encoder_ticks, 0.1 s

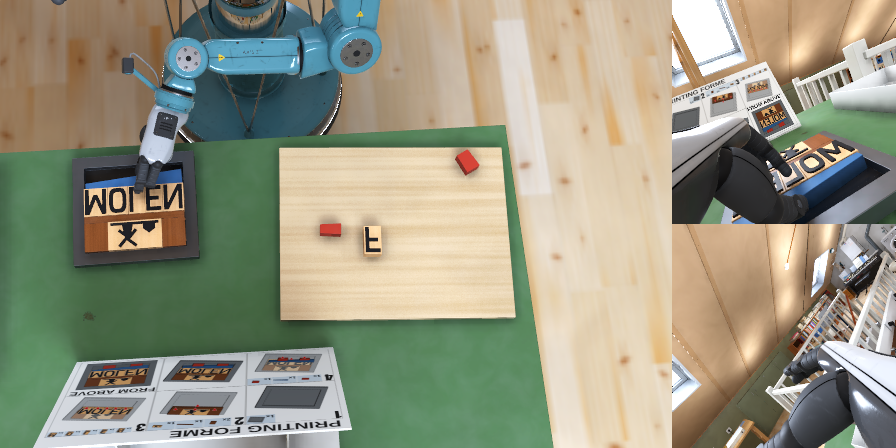R joints 68 3 -33 118 -1 -86 121, 550 -9 530, 64 77 1, 77 -64 1, 96, tips 15 -12 123, 21 106 124, 4 106 125. L joints 29 16 -54 100 -31 -71 92, 543 78 36, 53 -17 -83, -80 -43 -42, 15, tips 16 -25 124, 16 -67 126, 6 -43 74. Torso joints 351. Base. Camera 906 518 1492, -29 -7 -96, -42 91 6
2826,2084,1669,3388,2039,1075,3421,96,15,-12,123,21,106,124,4,106,125,2375,2235,1429,3188,1695,1237,3097,15,16,-25,124,16,-67,126,6,-43,74,351,0,0,2048

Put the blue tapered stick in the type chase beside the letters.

2826,2084,1669,3388,2039,1075,3421,96,15,-12,123,21,106,124,4,106,125,2373,2234,1428,3192,1692,1233,3096,13,15,-26,124,15,-66,126,6,-43,73,351,0,0,2048
